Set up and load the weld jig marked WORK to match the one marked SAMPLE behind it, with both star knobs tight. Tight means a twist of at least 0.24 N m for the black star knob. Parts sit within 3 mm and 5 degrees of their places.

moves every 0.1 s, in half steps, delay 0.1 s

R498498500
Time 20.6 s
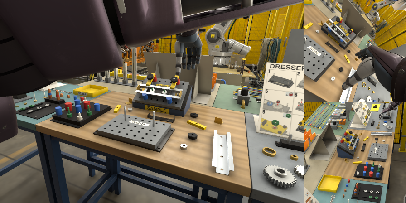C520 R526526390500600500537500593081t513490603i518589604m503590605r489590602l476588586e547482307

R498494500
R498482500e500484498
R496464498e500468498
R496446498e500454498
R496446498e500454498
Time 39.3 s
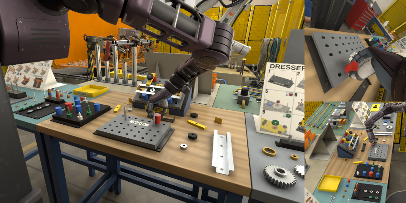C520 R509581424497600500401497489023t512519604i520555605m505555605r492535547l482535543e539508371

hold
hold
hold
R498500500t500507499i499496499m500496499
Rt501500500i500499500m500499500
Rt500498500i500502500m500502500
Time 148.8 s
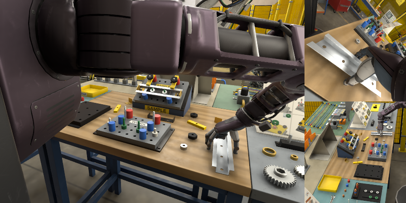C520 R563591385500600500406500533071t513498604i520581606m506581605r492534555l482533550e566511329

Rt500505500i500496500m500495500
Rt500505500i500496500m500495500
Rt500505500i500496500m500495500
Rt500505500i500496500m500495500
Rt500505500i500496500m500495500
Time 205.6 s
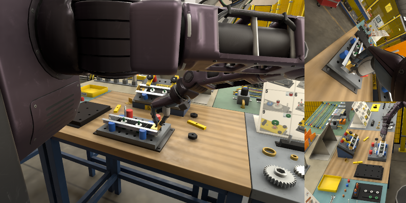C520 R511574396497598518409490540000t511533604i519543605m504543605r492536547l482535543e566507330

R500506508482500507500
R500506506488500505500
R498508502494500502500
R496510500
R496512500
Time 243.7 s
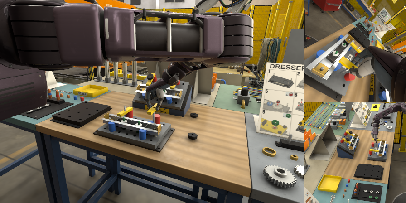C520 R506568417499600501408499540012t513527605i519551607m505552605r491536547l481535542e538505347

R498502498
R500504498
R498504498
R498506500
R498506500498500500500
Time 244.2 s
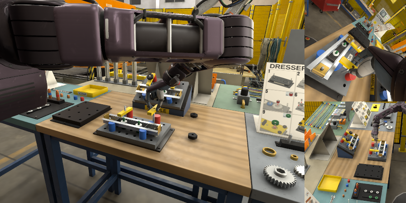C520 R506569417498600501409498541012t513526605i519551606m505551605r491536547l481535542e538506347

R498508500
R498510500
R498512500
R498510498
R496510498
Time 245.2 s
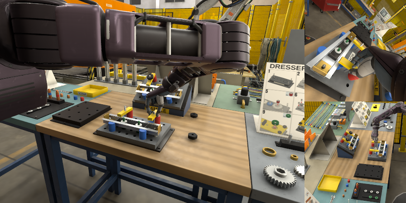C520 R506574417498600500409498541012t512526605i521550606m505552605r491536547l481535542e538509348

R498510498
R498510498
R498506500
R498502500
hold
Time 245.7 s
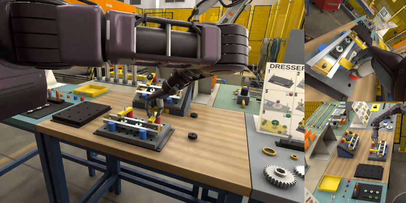C520 R506577417498600500409498541012t512526605i521550606m505552605r491536547l481535542e537510349

hold
Rt505525490i497487495
R498500498500502500500
R498500498500512500500
R498500498500522500500
R498498500500518500500
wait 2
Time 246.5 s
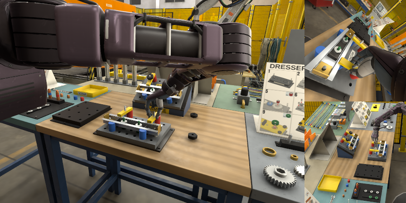C520 R506577417498600500413498550012t512526605i521550606m505552605r491536547l481535542e538510347

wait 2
R498500498t503513496i498493498m500494498
Rt499500500i500499500m500499500
Rt500498500i500502500m500502500
Rt500496500i500504500m500504500
Rt501491499i500511499m500510499r500500501l500500501
Rt501486499i499517498m500516499r501497503l501498504
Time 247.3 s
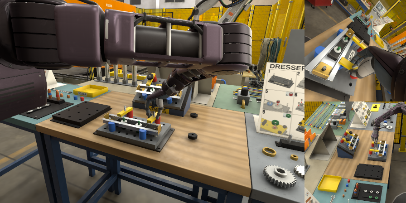C520 R506577417498600500413498550018t512523605i522553606m505554606r491536547l481535542e538510346

Rt500489500i499513500m500511500r500498505l500499503
Rt500494500i499506500r500499503l501498505
Rr500500502l500500503
Rr500501503
Rl500500501
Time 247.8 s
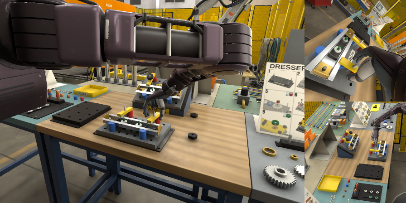C520 R506577417498600500413498550045t513511604i520568605m506568605r491534551l482533548e538510346

Rr500500503l500500501
R498488500t500501500
R498472500l501500501
R506450498500504500500e505472482
R522432491500508498500
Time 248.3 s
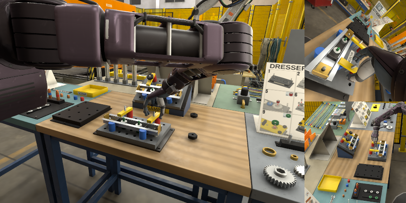C520 R506575417498600500413498550045t513511604i520568605m506568606r492534555l482533549e538509346

R547442483500516498500l500499501
R575476474500524498500
R593518471500530498500
R596544469500532498500
R591556471500530498500
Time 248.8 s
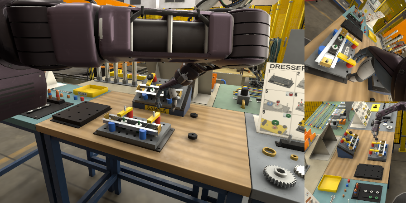C520 R520567412499600501422499563044t513511604i520568605m506568606r492534555l482532550e539505336

R587558473500530498500e501514482
R575554478498526498500
R559546481500520498500
R539536486500512498500
R522526493500508498500
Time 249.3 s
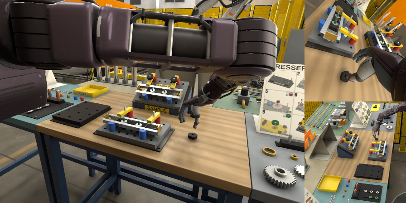C520 R540580406499600500438500578044t513511604i520568605m506568606r492534555l482532550e539509332

R508514498
R500506500
hold
hold
R496510500500494500500
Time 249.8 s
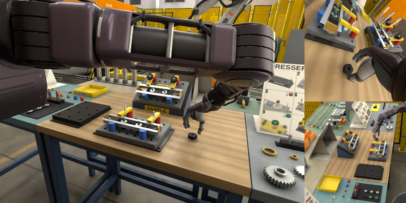C520 R543584405500600500441500581044t513511604i520568605m506568606r492534555l482532550e539511332

R496522500500490500500
R496532500500490500500
R498532500
R498524500
R498514500
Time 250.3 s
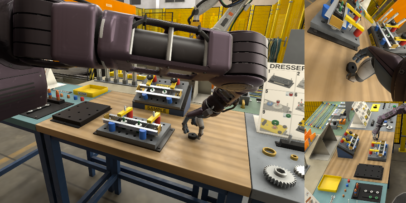C520 R543590405500600500437500577044t513511604i520568605m506568606r492534555l482532550e539514335

hold
hold
hold
Rt500505500i499495500m500495500
hold
Rt500505500i500495500m500495500
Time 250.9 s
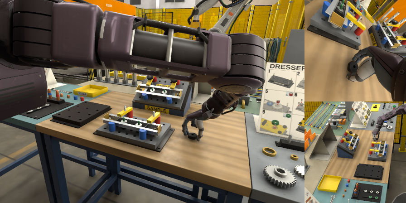C520 R543591405500600500437500577040t513513604i520565605m506566606r492534555l482532550e539515335

Rt500504500i500495500m500494500
Rt500504500i500495500m500494500
Rt500504500i500495500m500494500
Rt500501500i500499500m500498499
Rt500509498i500497499m500496498r500500499l500501499
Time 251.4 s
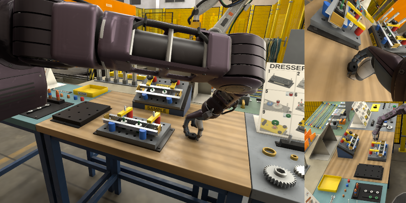C520 R543591405500600500437500577031t513516605i520559606m506559606r492534555l482532550e539515335

Rt501518496i499493498m499492497r500500497l501500498
Rt502522494i499491498m499490497l501500498
R494488500500498500500m500490496l501500498
R490470501500496500500t502521494i499489497m500488496r500500498l501500498
R476450505500488500500r500500498
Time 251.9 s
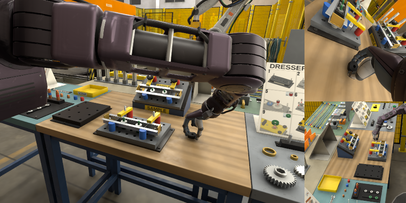C520 R542590405500600500436500577028t513519604i520559605m505559605r492534552l483533548e539514335

R451436513500474500500i498489497r500500498l500500498
R427432522500460500500e501472514
R411436527500450500500t501521494m500489496r500500498l500500498e500474532
R403442529500446500500e499476546
R399444530500444500500
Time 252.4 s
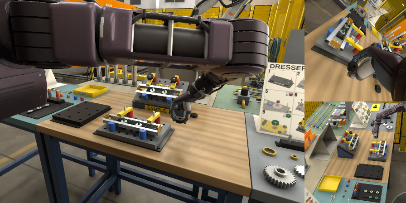C520 R528575410500600500417500556028t513518604i520558605m505559605r492533550l482533545e539509337

R405448527498446500500r500501498l500501499
R413456525498452500500
R431474520500462502500
R451494513500472502500
R472508508500484502500
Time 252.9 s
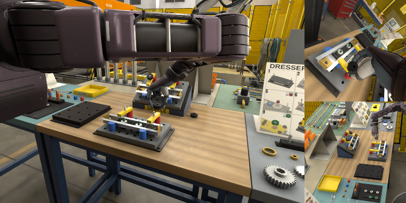C520 R508566416500600500402500520028t513518604i520558605m505559605r492534548l482534544e537505350

R486512503
R494508500
hold
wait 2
R498502500
R500504500498500498500
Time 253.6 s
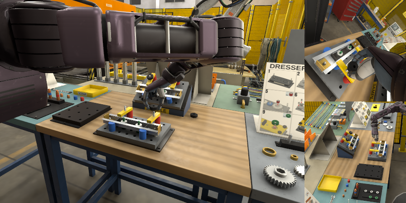C520 R506567417499600500401499515028t513518604i520558605m505559605r492534548l482534544e537506353

R500506500
R500506500
R498506500
R498506498
R498508498
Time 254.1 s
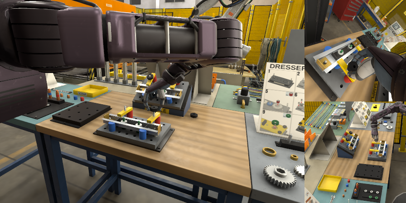C520 R506569417500600499401500515028t513518604i520558605m505559605r492534548l482534544e536507354

R498508498
R498510500
R498510500
R498510500
R498510498
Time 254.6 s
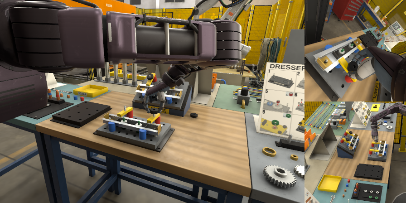C520 R506571417500600499401500515028t513518604i520558605m505559605r492534548l482534544e536508354

hold
R498504498
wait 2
R492502500t500516496i499492498m500492497r500501500l500501499
R484502501t500505499i500497499m500497499l500501500
R478500501t500499500i500501500m500501500r500499500l500500501
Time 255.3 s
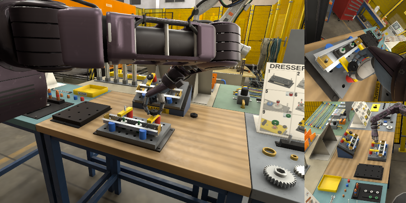C520 R506573417500600499401500515028t513518604i520558605m505559605r492535548l482534543e536509354

R476500501t500499500i500505501m500504501r500499500l500499501
R476500497t501499500i500507501m500507501l500499500
R477500491t501497499i500511500m500511500r500500503l501499502
R479500485t501500500m500509500r500499503l501499503
R479500483t502504500i500506500r500500506
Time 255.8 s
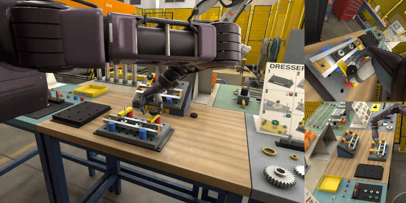C520 R503573416501600499401501515048t511504604i520565605m505565606r492534548l482533544e536509354

R475500485t502506500
R471500492t501508500l500500501
R470500502t500509500l500500501
R473498514t499510500r499500501l500500501e495494518
R479498523t497510500l500500501
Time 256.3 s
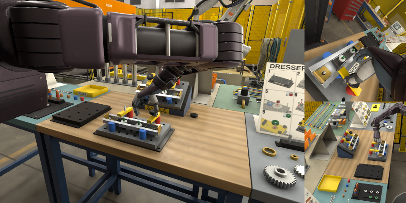C520 R498573414500600499401501515055t516503604i520571605m505570605r492534554l482533548e536509353

R488498531t494508500r500500501l500500502
R498498536t490506500
R510500535
R522502527502498500500t487495500
R529504514t490490501
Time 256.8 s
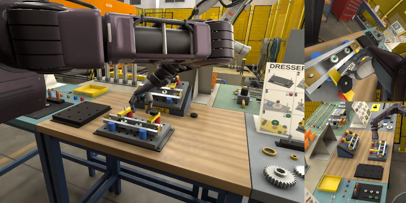C520 R495572420500600499401500515038t517520604i520571605m505570605r492534555l482533550e534508359

R530504500t493486501
R525502487t498485501
R515500475t503487500
R504498470t506491500
R494498468t508495500
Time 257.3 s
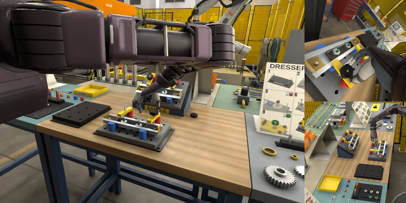C520 R502573420500600500401500515051t504507604i520571605m505570605r492534555l482533550e535509357

R486498471t509500501
R477498477t508504501
R471498488t507506500
R470498500t505509500e498496506
R473500512t502509500e495496516
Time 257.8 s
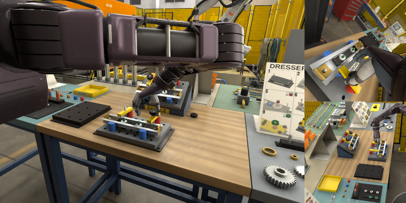C520 R499573414500600500401500515058t514500604i520571605m505570605r492534555l482533550e537509352

R481500523t498508500e493494522
R488500531t495508500
R500498536t493507500
R510500535t491503501
R522502529t489497501
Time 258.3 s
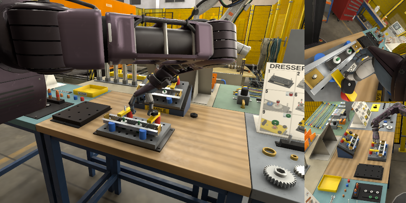C520 R495573418500600499401500515044t524514604i520571605m505570605r492534555l482533550e535508358

R529504518t487491501
R532504502t486486501
R529504488t490481501
R521504475t497481500
R510502469t502485499
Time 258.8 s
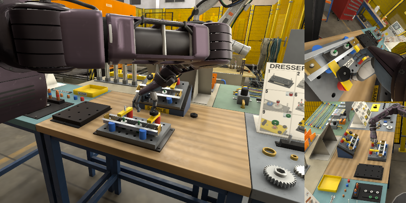C520 R500573421500600500401500515043t504514604i520571605m505570605r492534555l482533550e535509359

R496500466t506491500
R486498471t507497500
R479498479t507502501
R473498487t507505501
R470498500t506507501
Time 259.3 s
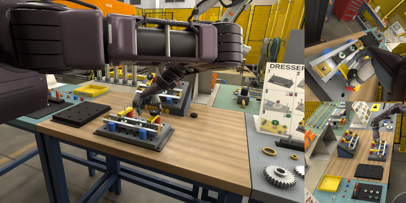C520 R500573414500600500401500515060t508498603i520571605m505570605r492534555l482533550e537509353

R470498510t504510501e495492518
R477498523t501511500e491498527
R486498531t497512500e491502525
R498500536t494511500e490506529
R510500535t491507500e491500525
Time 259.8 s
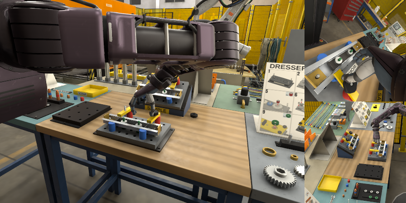C520 R495573416500600499401500515052t524506604i520571605m505570605r492534555l482533550e535508356

R520502531t489501500
R529504520t487494501
R532504506t485488501
R532504490t487482501
R523504477t492479501
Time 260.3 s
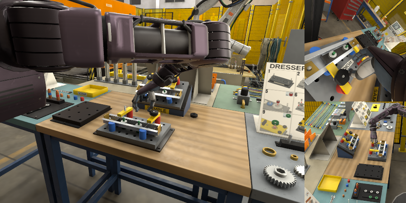C520 R498572422500600500401500515034t511524602i520571605m505570605r492534555l482533550e534509360

R510502467t499481501
R496500466t505487500
R486498469t508494501
R479498479t508499501
R473500487t508504501
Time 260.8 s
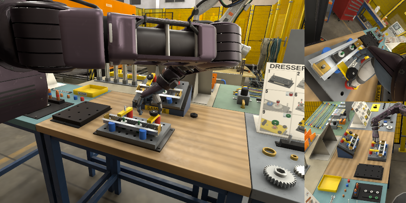C520 R501573415500600500401500515060t505498603i520571605m505570605r492534555l482533550e536509353

R472500500t506507501
R473500512t503509501
R479498523t500510500
R486498531t497512500
R498498536t493512500
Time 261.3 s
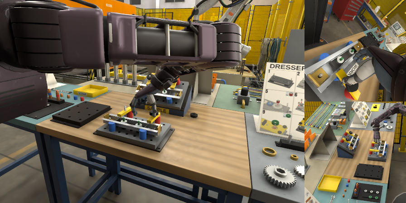C520 R496573415500600499401500515058t521499604i520571605m505570605r492534555l482533550e536509355

R508500538t491509500e490498529
R520500533t487504501
R527504523t485496501
R525506511t484489501
Rt486485501
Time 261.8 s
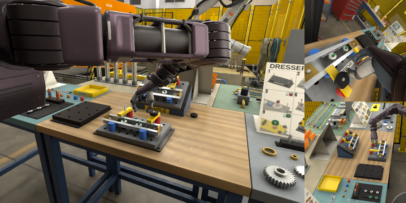C520 R497572422500600500401500515035t517523603i520571605m505570605r492534555l482533550e534509360

R506502498t492483500
Rt498486500
Rt502491500
Rt505497501
Rt507503501
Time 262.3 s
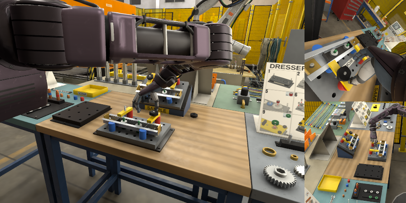C520 R499573422500600500401500515054t504504604i520571605m505570605r492534555l482533550e534509360

R498500500t508505501
R496500500t508506500
Rt508506500
Rt508506500
Rt508507500
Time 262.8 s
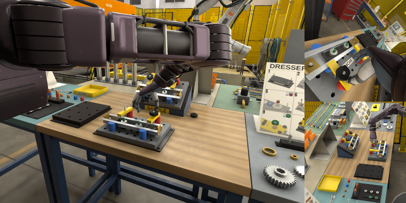C520 R499573422500600500401500514054t509504604i520571605m505570605r492534555l482533550e534509360

Rt508507500
Rt508507501
Rt509507501
hold
Rt510507500
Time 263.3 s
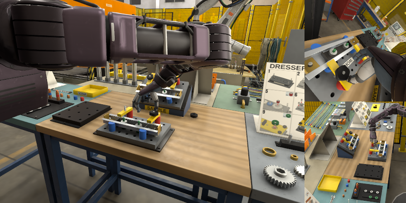C520 R499573423500600500401500514051t510507604i520571605m505570605r492534555l482533550e534509360

hold
Rt511506500
hold
Rt511505500
hold
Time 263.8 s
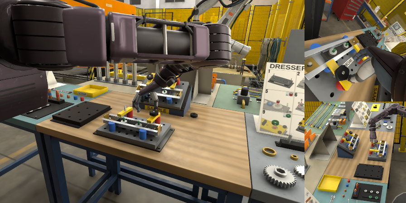C520 R499573423500600500401500514049t511509604i520571605m505570605r492534555l482533550e534509360

Rt512504500
R498498492
R502498492
R505498488t512503500
R509498481
R509498475t513500500
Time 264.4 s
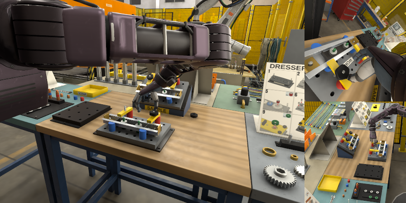C520 R500573423500600500401500514047t511511605i520571605m505570605r492534555l482533550e534509360

R506498468
R498498462t516499500
R488498459t517503499
R478498467t513509499
R473498481500502500500t506509499
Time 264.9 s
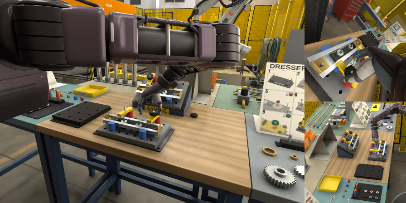C520 R502573416500600500401500514055t521503604i520571605m505570605r492534555l482533550e536509354

R476500495t492501501
R476500505t488498501
R479500513t489497501
R483500523t492499500
R492500531t490501500e491496527
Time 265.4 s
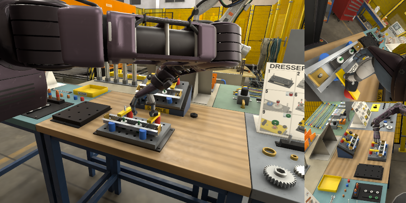C520 R496573415500600500401500515051t520507605i520571605m505570605r492534555l482533550e536509354

R502500536
R514500535
R524502529t485493499
R531504514t486488499
R530504498t491486499
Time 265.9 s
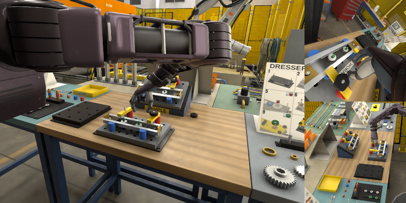C520 R496572421500600500401500515040t513518604i520571605m505570605r492534555l482533550e534509360

R523502485t497487499
R513498477t501493500
R502498472t506501501
R496498470t508504501
R486498471t510506501
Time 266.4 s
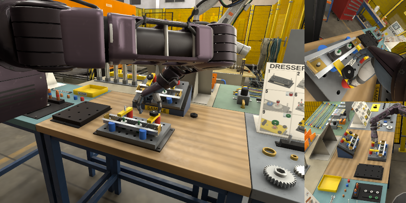C520 R502573418500600500401500515056t504502603i520571605m505570605r492534555l482533550e536509356

R477498475t511508501
R469498484t510511501
R466500498t506513501
R471500512t502512500e495492518
R479500521t498509500e493492522
